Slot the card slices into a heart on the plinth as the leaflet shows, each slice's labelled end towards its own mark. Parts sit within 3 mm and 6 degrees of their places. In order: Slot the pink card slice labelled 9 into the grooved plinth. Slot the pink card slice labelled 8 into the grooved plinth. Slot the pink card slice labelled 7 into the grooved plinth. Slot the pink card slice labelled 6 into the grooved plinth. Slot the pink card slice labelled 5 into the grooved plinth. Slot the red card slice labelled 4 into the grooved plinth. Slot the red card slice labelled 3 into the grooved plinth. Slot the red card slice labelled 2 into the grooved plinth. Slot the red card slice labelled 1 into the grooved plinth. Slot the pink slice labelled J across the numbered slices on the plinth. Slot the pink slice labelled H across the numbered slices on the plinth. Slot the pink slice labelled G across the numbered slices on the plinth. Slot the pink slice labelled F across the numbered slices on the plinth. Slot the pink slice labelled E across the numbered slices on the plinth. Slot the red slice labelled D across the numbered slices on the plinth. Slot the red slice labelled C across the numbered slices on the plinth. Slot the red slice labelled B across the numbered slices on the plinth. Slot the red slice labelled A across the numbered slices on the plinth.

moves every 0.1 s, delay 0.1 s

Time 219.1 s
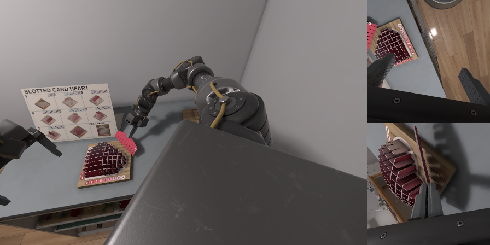C548 R426664370450568447547573549002e510578383 L413586287500600500459500409110e417490226 E434549

R497479497503505490500e498479505
R497475497505507486500
R497473496506508485500
R497474496506509484500
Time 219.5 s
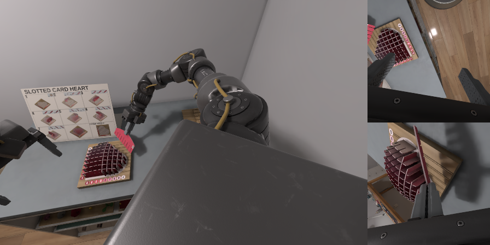C549 R425656369455575453558565549002e510571385 L413586287500600500459500409110e416490226 E434549

R496475495506510484500
R493479493507510485500
R491483491507510485500
R488487487508510485500
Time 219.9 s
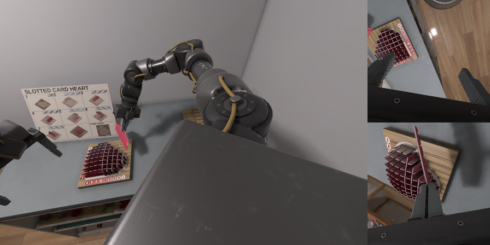C548 R424647368466587465576548545002e505564386 L413586287500600500459500409110e416490226 E434549

R486490485508511486500
R483494482509511487500
R482498481509511487500
R481500479509511487500
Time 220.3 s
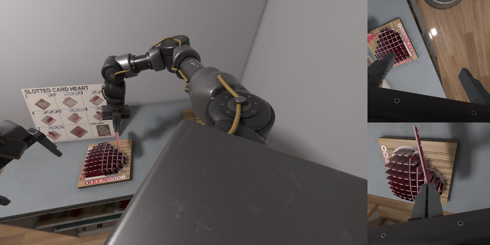C548 R419643362479595479589528536002e492560383 L413586287500600500459500409110e416490226 E434549

R481501479509512487500e448490475
R481501479510512488500e446486471
R480501479511511489500e445484466
R477500475508507493500e454483465
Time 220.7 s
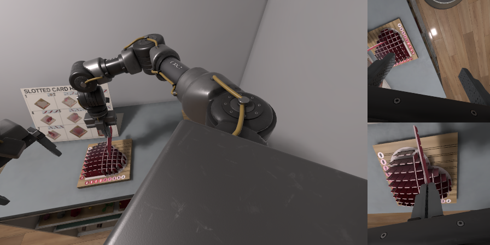C548 R411642354494600493597508524002e472556373 L413585287500600500459500409110e417489226 E434549

R475500473504504497500e461485469
R477500476e472488474
R483501482e480492481
R490500490
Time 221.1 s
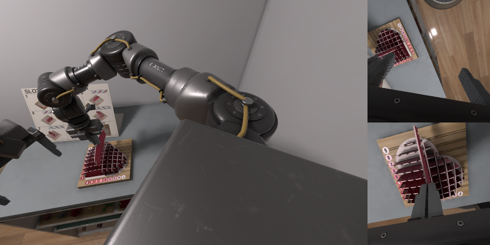C548 R402643345500600501599500517002e456551361 L413586287500600500459500409110e417490226 E434549

R496500495
hold
hold
hold
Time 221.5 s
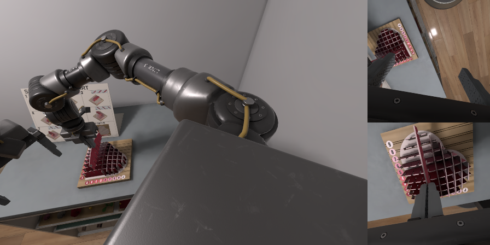C548 R399643342500600500599500517002e453550358 L413586287500600500459500409110e417489226 E434549

R500501500
R500503499
R501505499
R501506499
R501507500
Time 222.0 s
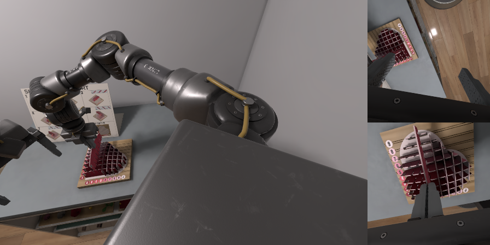C548 R399644342500600500599500517002e453550358 L413586287500600500459500409110e417489226 E434549

R500507500
R500506500
R499505500
R500506500
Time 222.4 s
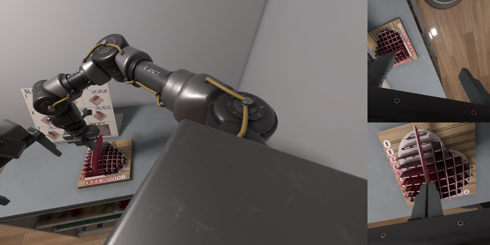C548 R400647342500600500599500517002e452552358 L413586287500600500459500409110e417489226 E434549

R500506500
R500506500
R500506500
R501506499
